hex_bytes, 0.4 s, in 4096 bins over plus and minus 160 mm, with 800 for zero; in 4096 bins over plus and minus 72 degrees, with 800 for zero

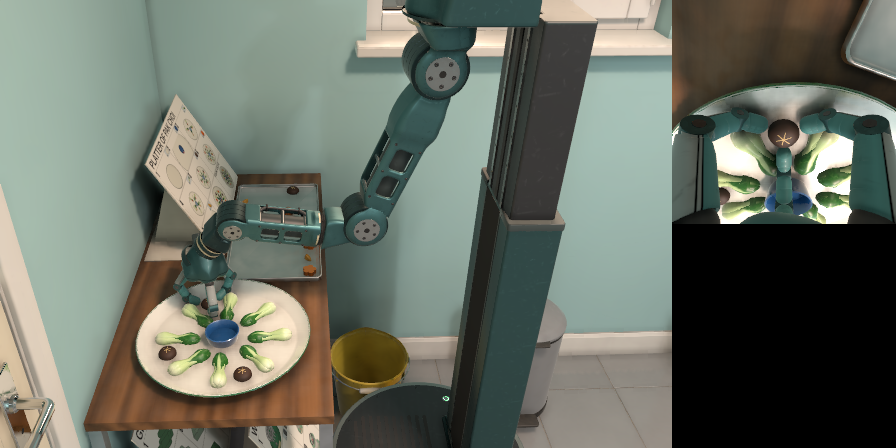R -270 929 1121, 0 100 0, 98 0 -18, 40, tips 0 -29 137, 24 14 136, -24 14 137. Base. Camera 935, 0 54 84, 100 -1 0

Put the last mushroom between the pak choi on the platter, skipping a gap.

8CF81C5ED800800832BB180080F807800800800800800800800800800
